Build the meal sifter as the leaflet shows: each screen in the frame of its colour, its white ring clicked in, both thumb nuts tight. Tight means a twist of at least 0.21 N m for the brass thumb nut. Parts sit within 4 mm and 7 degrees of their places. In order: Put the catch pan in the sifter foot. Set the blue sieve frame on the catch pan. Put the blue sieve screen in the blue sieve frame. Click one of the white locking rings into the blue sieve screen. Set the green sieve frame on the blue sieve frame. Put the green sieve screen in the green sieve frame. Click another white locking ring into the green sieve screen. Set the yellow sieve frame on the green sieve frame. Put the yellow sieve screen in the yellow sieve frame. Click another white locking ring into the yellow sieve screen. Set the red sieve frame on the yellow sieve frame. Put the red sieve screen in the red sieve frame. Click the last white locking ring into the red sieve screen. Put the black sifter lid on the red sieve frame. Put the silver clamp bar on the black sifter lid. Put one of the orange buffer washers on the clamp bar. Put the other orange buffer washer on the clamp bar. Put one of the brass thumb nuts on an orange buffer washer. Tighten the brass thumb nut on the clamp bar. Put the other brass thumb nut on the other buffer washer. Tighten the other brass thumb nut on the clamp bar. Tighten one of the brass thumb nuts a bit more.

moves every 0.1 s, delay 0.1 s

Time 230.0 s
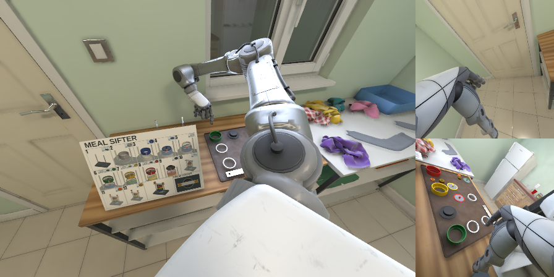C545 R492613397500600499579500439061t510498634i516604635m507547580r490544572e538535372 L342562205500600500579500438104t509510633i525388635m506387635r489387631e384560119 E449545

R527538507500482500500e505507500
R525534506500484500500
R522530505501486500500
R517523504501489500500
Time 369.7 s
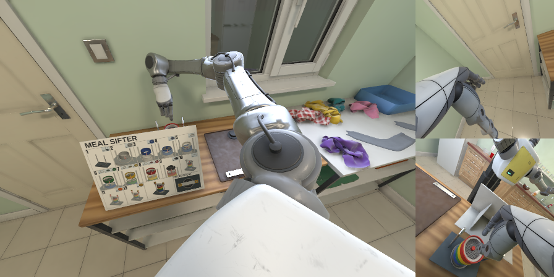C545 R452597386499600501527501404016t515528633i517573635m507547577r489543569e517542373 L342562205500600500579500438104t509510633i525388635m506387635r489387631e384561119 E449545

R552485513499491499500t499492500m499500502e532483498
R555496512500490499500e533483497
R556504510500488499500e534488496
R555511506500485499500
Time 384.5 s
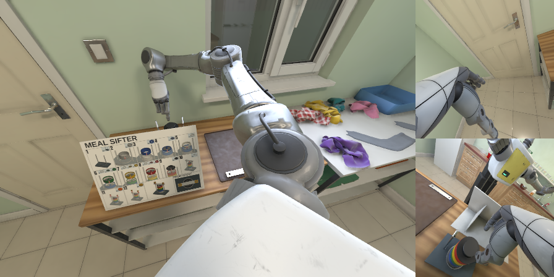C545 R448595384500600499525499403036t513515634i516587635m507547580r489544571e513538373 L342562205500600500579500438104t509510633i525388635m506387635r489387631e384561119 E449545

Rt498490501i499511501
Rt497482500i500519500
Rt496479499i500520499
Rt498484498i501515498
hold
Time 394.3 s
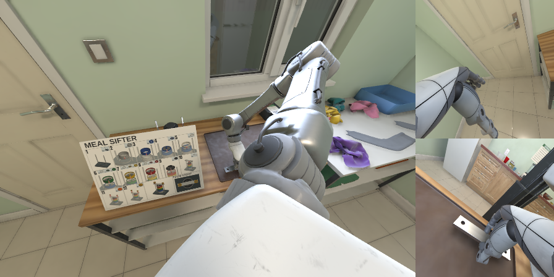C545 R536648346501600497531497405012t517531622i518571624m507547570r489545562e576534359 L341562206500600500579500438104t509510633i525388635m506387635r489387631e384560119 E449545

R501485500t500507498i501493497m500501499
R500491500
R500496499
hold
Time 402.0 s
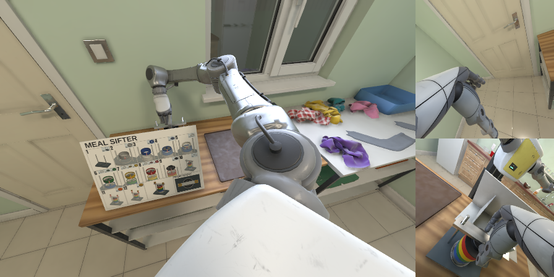C545 R448611385500600499527499404020t516526622i517577624m507547573r489544565e511546373 L342562205500600500579500438104t509510633i525388635m506387635r489387631e384561119 E449545

R501495500m499500505
R501484499m500500504
R501469499m500500502
R508459504501498500500i500498499r500500501
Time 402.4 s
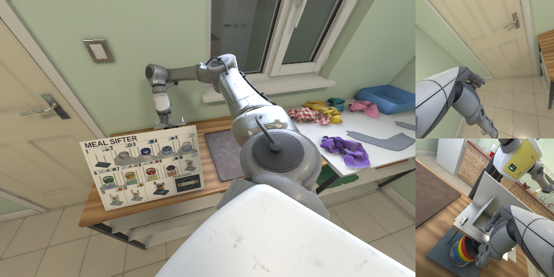C545 R448608385500600499527499404021t516525622i517577624m506547579r489543571e511544373 L342562205500600500579500438104t509510633i525388635m506387635r489387631e384561119 E449545

R521460513500494500500t500503500i501495499m500500499r500501500
R534469521500491500500t500501501i500498500m500500501r500500501
R545484527500488500500t500501500i500499500m500500501e517486500
R551496525500486499500m500500501e521485499
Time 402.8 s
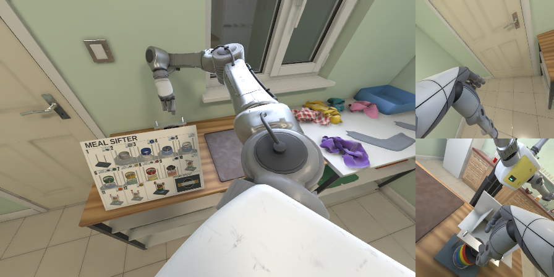C545 R455593390500600500534500406018t516527622i518574623m507547580r489544571e516537373 L342562205500600500579500438104t509510633i525388635m506387635r489387631e384561119 E449545

R555503517500485499500e527486499
R558506508500485499500
R560509501500485499500
R559511497500485499500
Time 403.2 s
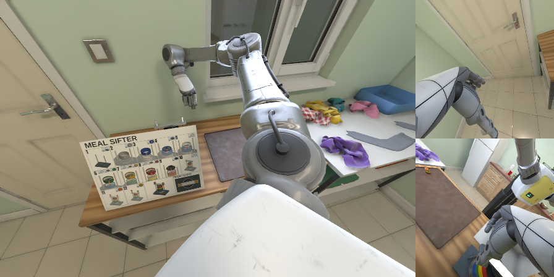C545 R477593397499600500553500415018t516527622i517574623m507547580r489543572e530531372 L342562205500600500579500438104t509510633i525388635m506387635r489387631e384561119 E449545

R558511496500485499500
R558511495500485499500
R558511494500485500500
R559512494499485500500
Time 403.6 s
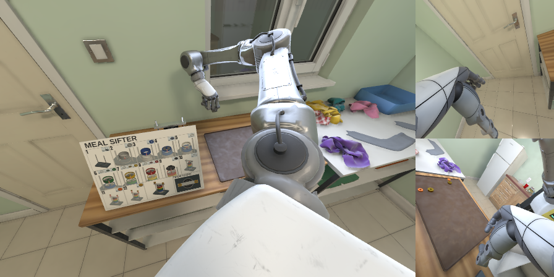C545 R501598396500600500570501429018t516527622i517574623m507547580r489543572e549528369 L342562205500600500579500438104t509510633i525388635m506387635r489387631e384561119 E449545

R559511494499485499500
R558511494500485499500
R557510494500485499500
R557510494500486499500
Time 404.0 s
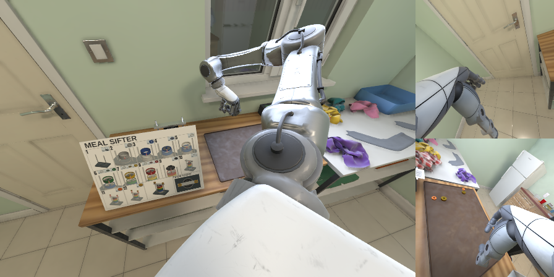C545 R526603394499600500584500446018t516527622i517574623m507547580r489543572e567525361 L341562206500600500579500438104t509510633i525388635m506387635r489387631e384561119 E449545

R557510494500486500500
R558510494500485500500
R558510494500485499500
R557510494500486499500
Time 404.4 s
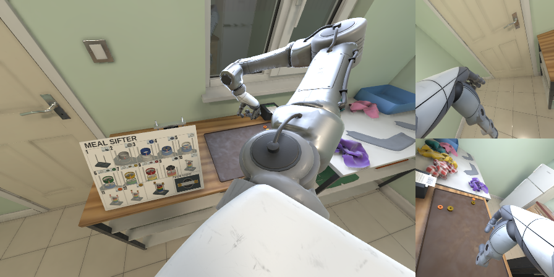C545 R550608392499600500594500465018t516527622i517574623m507547580r489543572e582521351 L341562206500600500579500438104t509510633i525388635m506387635r489387631e384561119 E449545

R556510494500486500500
R556510494501486500500e524491470
R557510494501486500500e523492469
R557510494500485500500e520492470
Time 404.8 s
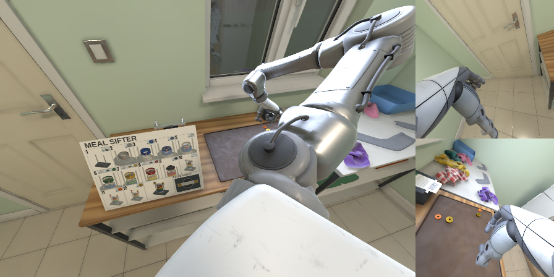C545 R574613391500600500599500486018t516527622i517574623m507547580r489543572e593516338 L341562206500600500579500438104t509510633i525388635m506387635r489387631e384561119 E449545

R557510494500485499500e517492472
R557510494501486499500
R557510494501486500500
R557510494501485500500
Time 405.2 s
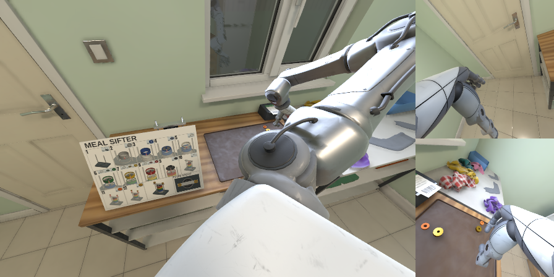C545 R598618389500600499600500508018t516527622i517574623m507547580r489543572e600513326 L341562206500600500579500438104t509510633i525388635m506387635r489387631e383561119 E449545

R557511494501485500500
R554516494501485500500e502496493
R551524495501484500500e492496511
R542531497501483500500e484500527
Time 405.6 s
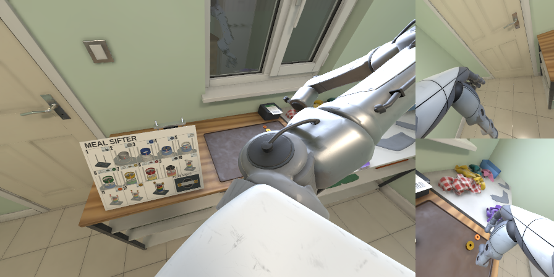C545 R622624387500600499595500530018t516527622i517574623m507547580r489543572e603510320 L341562206500600500579500438104t509510633i525388635m506387635r489387631e383561120 E449545

R529535499502485500500e480509538
R516532499502489500500e480514538
R508525499501492500500e484514530
R504515499500495500500e489511520
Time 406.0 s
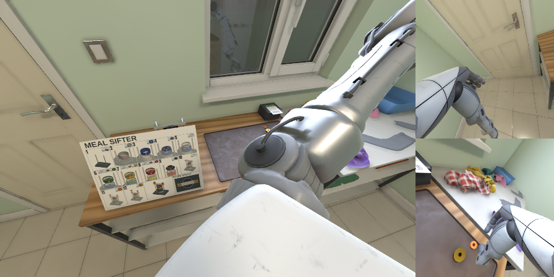C545 R635637386500600500587500550018t516527622i517574623m507547580r489543572e595513333 L341562206500600500579500438104t509510633i525388635m506387635r489387631e383561119 E449545

R501507500e494507511
R500503499e497503505
Re499501502
hold
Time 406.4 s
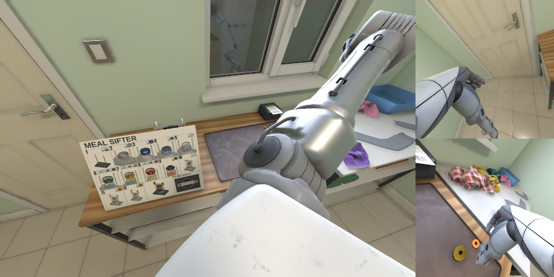C545 R636642386500600500584501554018t516527622i517574623m507547580r489543572e592516339 L341562206500600500579500438104t509510633i525388635m506387635r489387631e383560119 E449545

R500499500
hold
hold
hold
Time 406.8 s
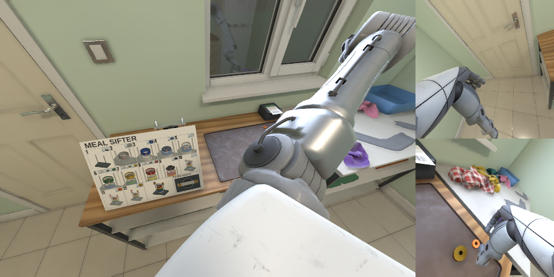C545 R636642386500600500584500554018t516527622i517574623m507547580r489543572e592516339 L341562206500600500579500438104t509510633i525388635m506387635r489387631e383561119 E449545

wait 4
R500511498501500498500
R500522498502500497500
R499524500
R500519500501500499500
